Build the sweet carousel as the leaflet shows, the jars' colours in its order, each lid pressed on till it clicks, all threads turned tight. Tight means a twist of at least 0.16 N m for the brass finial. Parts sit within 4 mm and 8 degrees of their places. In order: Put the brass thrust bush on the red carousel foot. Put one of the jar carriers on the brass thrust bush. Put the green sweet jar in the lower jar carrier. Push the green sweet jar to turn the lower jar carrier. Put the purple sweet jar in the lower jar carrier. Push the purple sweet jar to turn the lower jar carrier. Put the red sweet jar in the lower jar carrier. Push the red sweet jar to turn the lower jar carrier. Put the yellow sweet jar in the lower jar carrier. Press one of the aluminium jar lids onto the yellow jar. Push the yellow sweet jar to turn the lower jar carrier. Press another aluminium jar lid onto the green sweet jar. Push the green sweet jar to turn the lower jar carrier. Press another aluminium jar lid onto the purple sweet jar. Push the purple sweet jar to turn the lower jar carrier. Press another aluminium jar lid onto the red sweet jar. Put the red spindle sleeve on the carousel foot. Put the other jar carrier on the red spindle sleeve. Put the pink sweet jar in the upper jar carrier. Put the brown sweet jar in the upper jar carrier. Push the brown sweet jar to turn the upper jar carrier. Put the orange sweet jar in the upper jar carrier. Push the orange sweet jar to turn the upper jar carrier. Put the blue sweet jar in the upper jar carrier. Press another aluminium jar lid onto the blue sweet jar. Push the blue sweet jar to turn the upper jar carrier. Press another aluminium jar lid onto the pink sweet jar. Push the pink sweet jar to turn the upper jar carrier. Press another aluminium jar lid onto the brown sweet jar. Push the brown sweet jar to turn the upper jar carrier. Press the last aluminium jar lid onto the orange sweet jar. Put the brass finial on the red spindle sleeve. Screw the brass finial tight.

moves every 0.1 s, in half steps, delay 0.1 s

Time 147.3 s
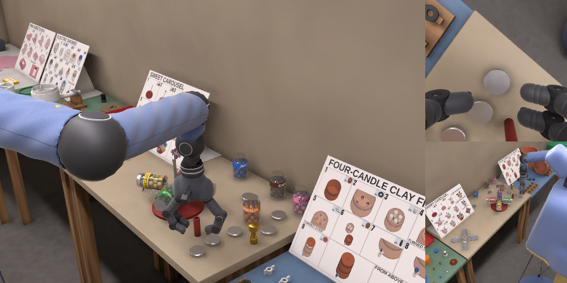C525 R480706557500600500404500529049t500464660i515535661m485535661e443594460

hold
R498518501
R498540501
R496564501
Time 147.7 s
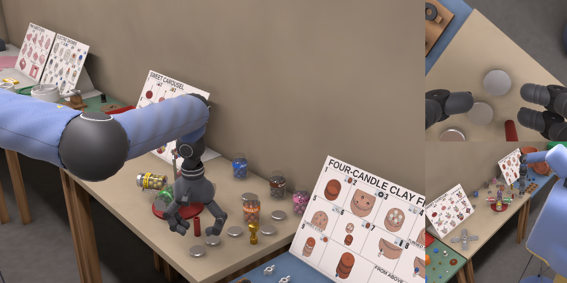C525 R480709557500600500404500529049t500464660i515535661m485535661e443595460

R496570501
R496556501
R498532501e501510502
R496512501
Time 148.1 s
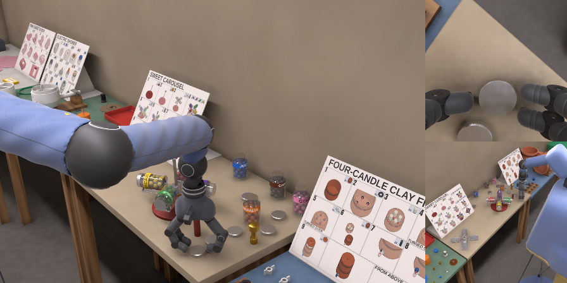C525 R480722557499600500404500529049t500464660i515535661m485535661e444600463

hold
hold
Rt500504499i500495499m500495499
hold
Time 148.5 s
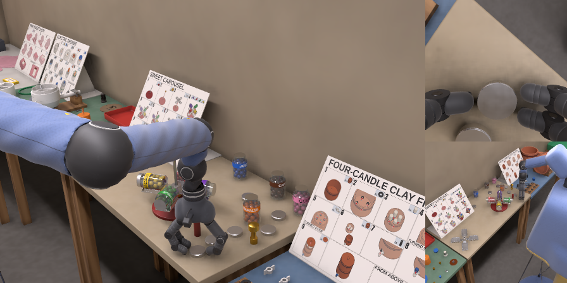C525 R480723557500600500404500529049t500464660i515535661m485535661e444600463

Rt500504499
Rt500504500i500495500m500495500
Rt500506500i500495500m500495500
Ri500495500m500495500
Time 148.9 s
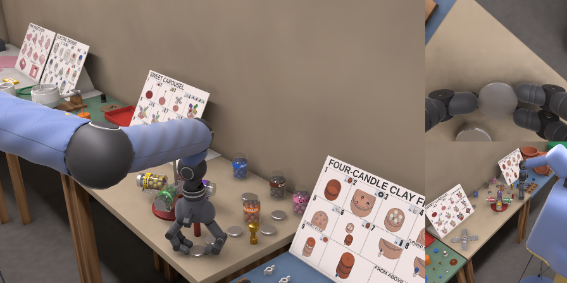C525 R480723557500600500404500529038t500469659i515529660m485529660e444600463

Rt500500499i500499500m500499500
Rt500501498i500498499m500498499
Rt500502498
Rt500504499i500497499m500497499
hold
Rt500503499
R498498501
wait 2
R498492501
R498484501502500499500
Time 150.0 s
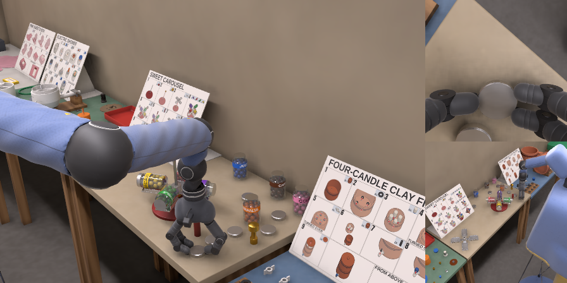C525 R480723557500600500404500529036t500470658i515528660m485528660e444600463

R494474502510500497500
R488468502517500495500
R480468504526500490500t500504499i500496498m500496499
R475470507533500490500
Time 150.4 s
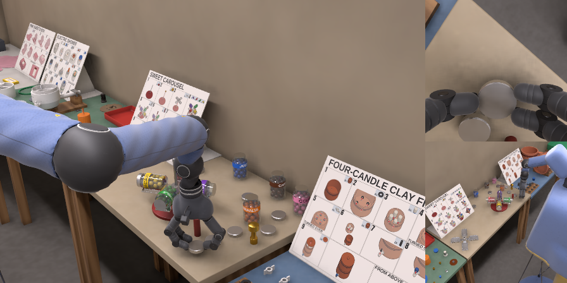C525 R479718558502600508404500529036t500470658i515528660m485528660e441598457

R473472508536500489500t500505498i500495498m500495498
R472476510538500489500
R469478514538500489500t500507498i500494498m500495498
R467480514538498489500
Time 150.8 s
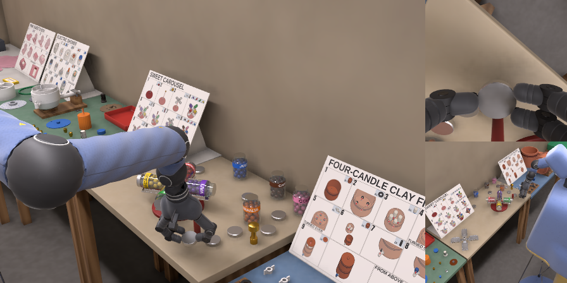C525 R473713561511593535404500530036t500470659i515528660m485528660e424595437

R467480514540498488500
R468482512540500488500
R468484512540500488500
R467484514540500488500
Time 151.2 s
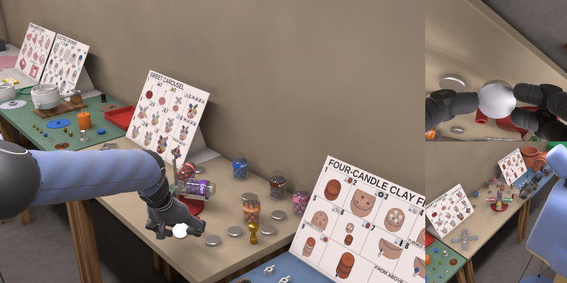C525 R468710564517581555404500529035t500470659i515528660m485528660e414592427

R467486514540500488500
R467486514540500488500
R467486514540500486500
R467488514538500487500
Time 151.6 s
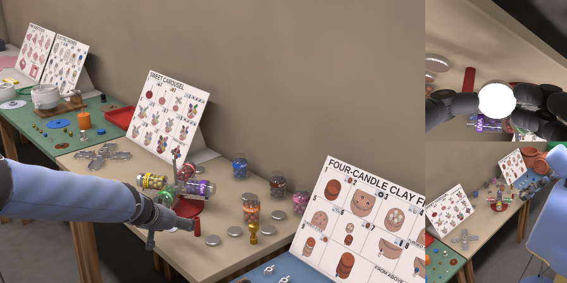C525 R461706568523559577404500529035t500470659i515528660m485528660e405589421

R467490516538500489500
R466492519538500489500
R468492518540500486500
R468494520540500486500
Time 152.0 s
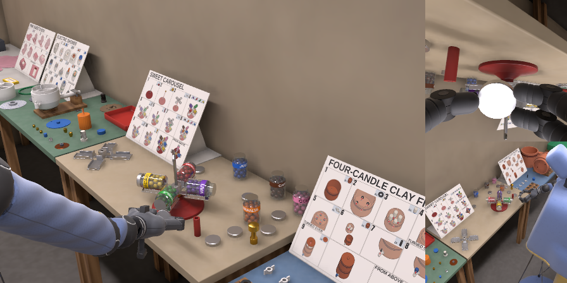C525 R455704571527539588404500529035t500470659i515528660m485528660e406591421

R469496522538500487500
R471500523536502489500
R479502519529502491500e548556548
R486504515521500492500e537546539
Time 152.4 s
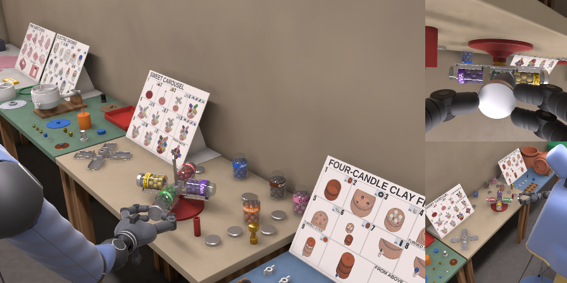C525 R450703576529514595404499529035t500470659i515528660m485528660e414601428

R493500511513500494500
hold
hold
hold
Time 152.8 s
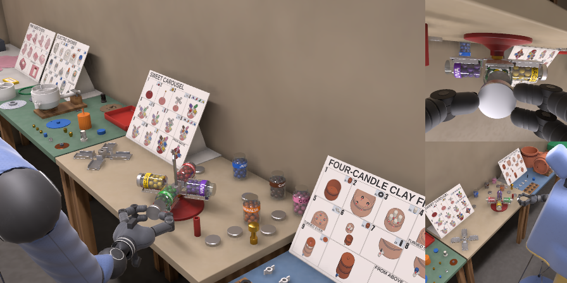C525 R449703577529506595404500529035t500470659i515528660m485528660e418607433

hold
hold
R500496508494500502500t500511495i500492497m500492497
R501496518488502503500t500514493i500489496m500489496
R505494530483504505500
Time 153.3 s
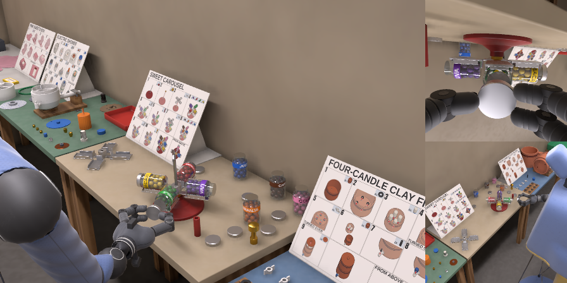C525 R449703578530508595404500530035t500470659i515528660m485528660e418606433

R505494538477504507500t500515493i500488496
R506494536479502506500i500488495m500488495
R503494524485502505500
R503496518
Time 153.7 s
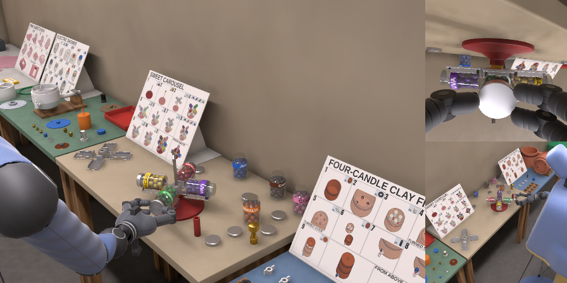C525 R451703585531521593405500532035t500470659i515528660m485528660e418604432

R500496515496500501500
R501500510
R500502506502500499500
R499506504506500498500
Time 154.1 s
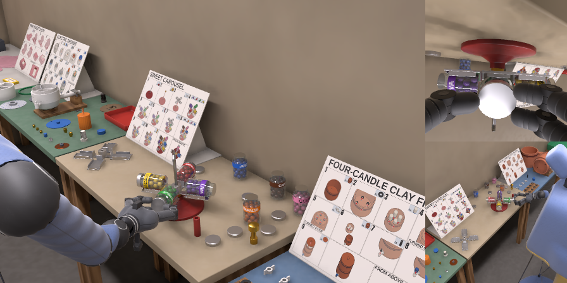C525 R452703588531525592405500532035t500470660i515528660m485528660e419603433

R499508504510500497500
R500508506515500495500
R499506511519500492500
R500500513521500492500
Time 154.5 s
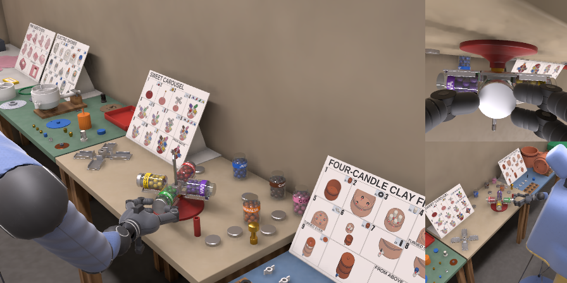C525 R452705589532516594405500532035t500470660i515528660m485528660e423610438

R502498512517500493500
hold
R498498507504500499500
hold
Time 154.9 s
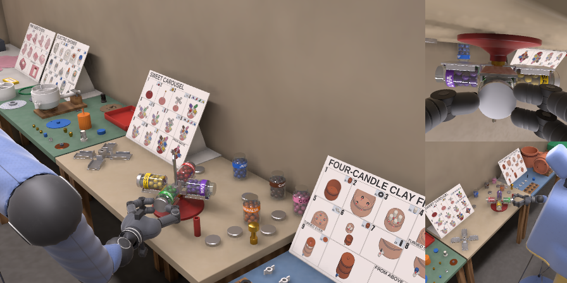C525 R453705590532506595405500532035t500470659i515528661m485528660e425614441

hold
R501504510494500502500t500517492i500486494m500486495
R502508514488500503500t500520490i500484493m500484494
R501508516490500503500t500520490i500483492
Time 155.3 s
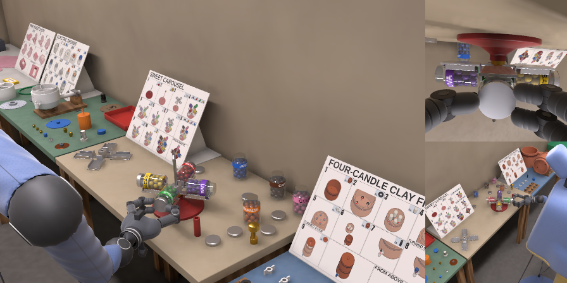C525 R453705591532507594405500532035t500470659i515528661m485528660e425614441

R501506518492500502500m500483493
hold
hold
hold
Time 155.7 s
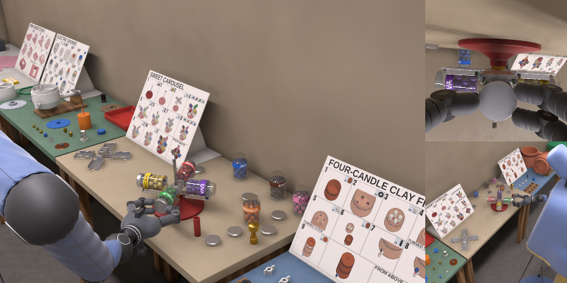C525 R453706591533511594406500533036t500471658i515528661m485529659e424613440

R500496508504498499500
R496490501509498495500t500515494i500486494m500486496e508510512
R496490501509498495500t500505498i500495498m500495499
Rt500499500i500501500m500501500
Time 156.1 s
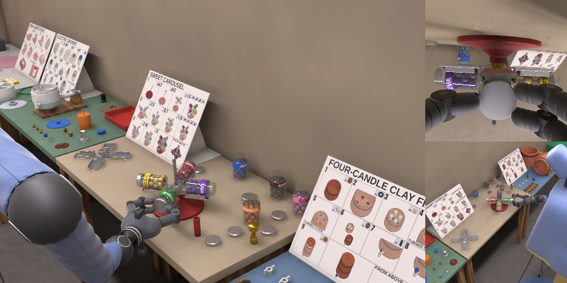C525 R453705591532507594405500532035t500471658i515528661m485528660e425613441

Rt500498500i500502500m500502499
R496496501500500500500t500496500i500504500m500504499
R496498501t500495500i500505500m500505500
Rt500495502i500506501m500505502
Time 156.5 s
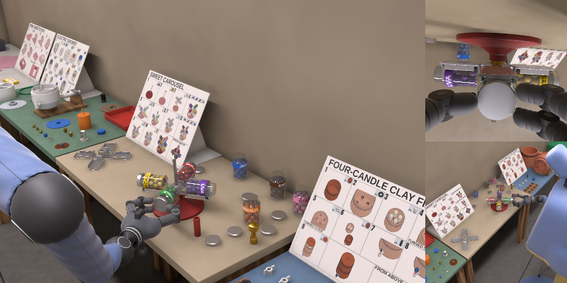C525 R453705591532506595405500532041t500468658i515531661m485531659e425614441

hold
hold
R496496507i500501500
R494496514
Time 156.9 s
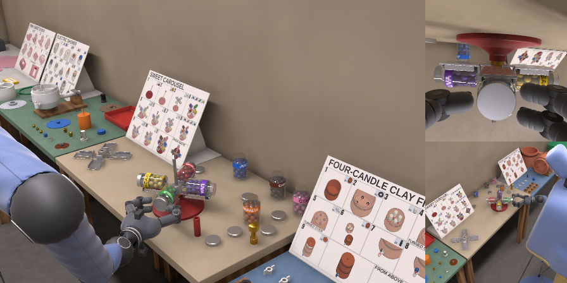C525 R453705591532506595405500532049t500464660i515535662m485535661e425614441

R482496522
R466498525
R447498532
R434498538
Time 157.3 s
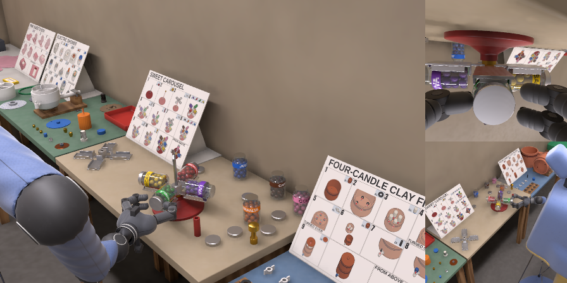C525 R448705596532506595405500532050t500463660i515536662m485535661e426616443

R429498550
R435498563t500498501e523540541
R445498575e528544552
R457498580e527546557
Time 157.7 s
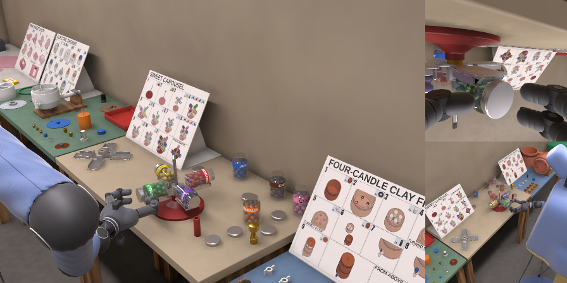C525 R434705606532506594405500532049t500464660i515536662m485535661e429623449

R469498578e525544557
R479498571
R488496552
R493496531
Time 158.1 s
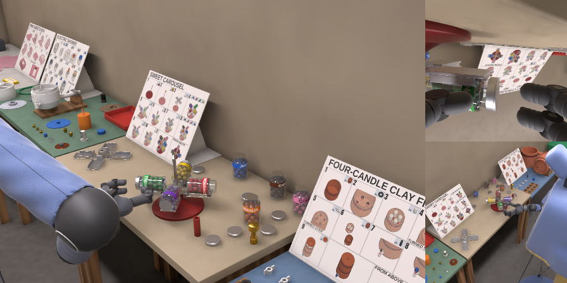C525 R429705622532506595405500532050t500463660i515536662m485535661e435632461

R496498514t500501500
R497498505
hold
hold
R495492483t500500499i500499499
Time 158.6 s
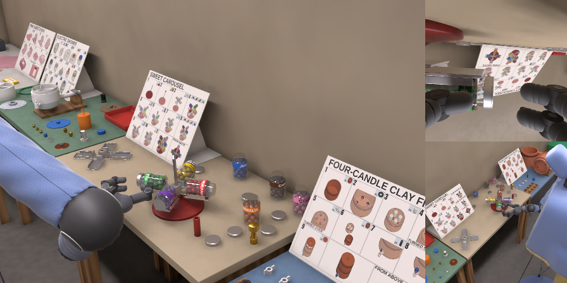C525 R428705625532506595405500532050t500463660i515536662m485535661e436635464

R491486461
R488480431496500501500
R488478410490498503500
R494480402481498506500
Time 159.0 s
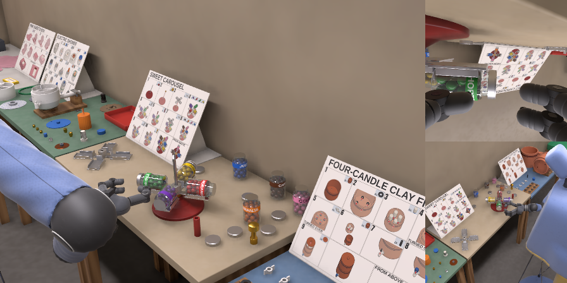C525 R427703617532507594405500532049t500463659i515535661m485535661e433630457

R502482408471496509500
R512484415468496512500
R524488418466494512500
R537490422464494511500
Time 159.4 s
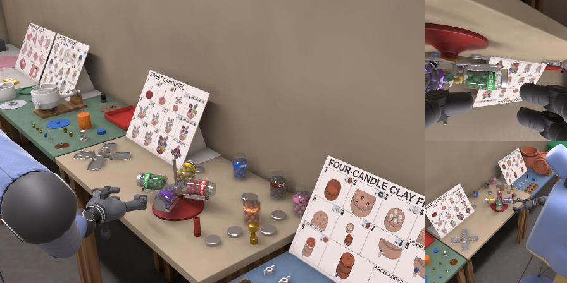C525 R428700597530526592405500531049t500463659i515535661m485535661e421609436

R552492428462494511500
R563494439460494512500
R575496451460494512500
R585496462460496512500
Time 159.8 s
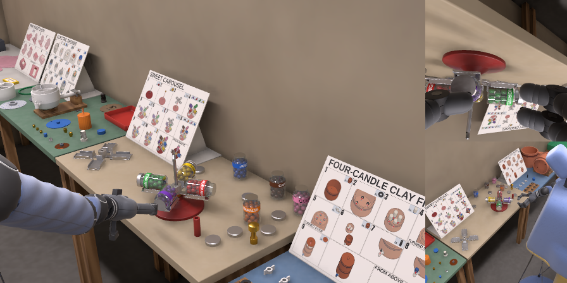C525 R438700582524551583404500527049t500463659i515535661m485535661e407592422

R593498475460496512500
R594498487459496510500
R596498494459496510500
R596498501457496511500e588514570
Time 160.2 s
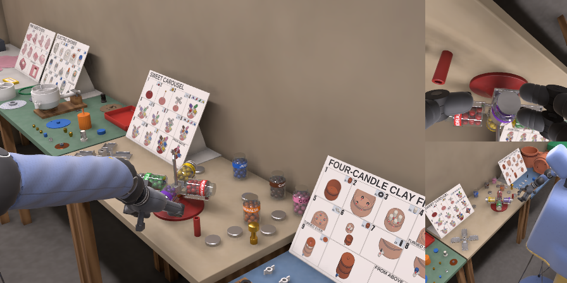C525 R456701575516573567403500524049t500463659i515535661m485535661e410591424

R596498507457496509500
R604498513454496507500
R604498519455496509500
R593504518457496509500
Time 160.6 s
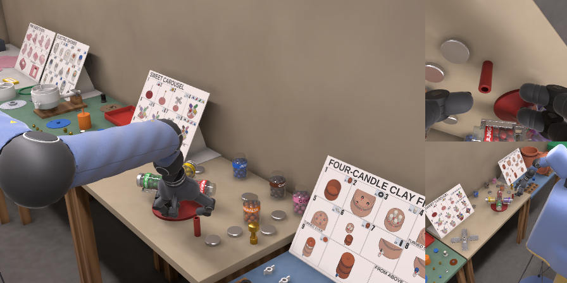C525 R479702575508591542402500521049t500463659i515535661m485535661e433594446

R592500523458496506500e600494639
R590502523458496506500
R589504526458496506500
R571508523466498504500e569486642
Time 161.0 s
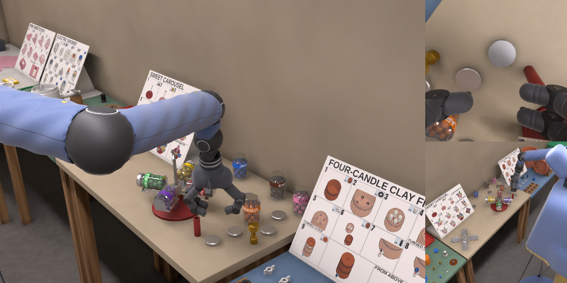C525 R498704578501599515402499517049t500463659i515535661m485535661e452593475

R549506517475498501500e549478609
R525500507485500498500e525480563
hold
hold
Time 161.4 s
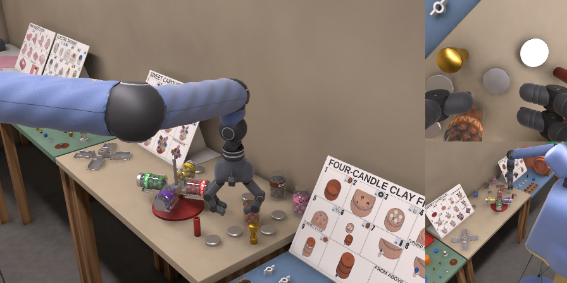C525 R507706580499600501401499517049t500463659i515535661m485535661e457589488

hold
hold
hold
R497518503e506500513
